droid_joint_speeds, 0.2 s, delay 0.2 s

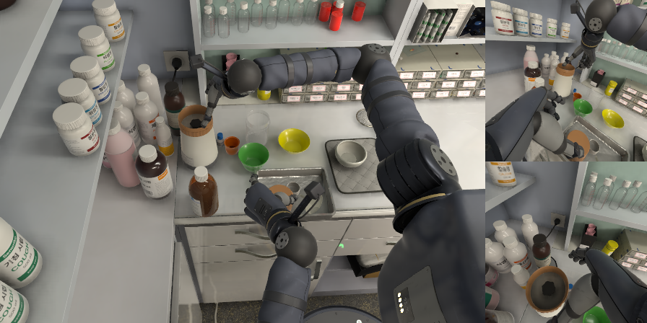R joints 123 97 -117 113 51 -88 122, 448 -575 201, 45 6 -89, -10 -99 -12, 96, tips 15 -21 118, 21 115 119, 4 115 120, -13 116 116, -28 111 98. L joints 67 -8 -87 104 30 -50 102, 296 -329 182, -36 -66 -66, -83 55 -10, 60, tips 15 5 125, 15 -98 126, 6 -44 74, -10 -41 66, -21 -39 60. Torso joints 713. Camera 403 120 884, -5 -60 -80, -100 6 1

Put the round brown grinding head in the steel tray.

[-0.12, -0.59, -0.01, -0.59, 0.48, -0.46, 0.23, 0.00, 0.000, 0.000, 0.000, 0.000, 0.000, 0.000, 0.000, 0.000, 0.000, 0.000, 0.000, 0.000, 0.000, 0.000, 0.000, 0.00, 0.00, 0.00, 0.00, 0.00, 0.00, 0.00, 0.37, 0.000, 0.000, 0.000, 0.000, 0.000, 0.000, 0.000, 0.000, 0.000, 0.000, 0.000, 0.000, 0.000, 0.000, 0.000, 0.000]
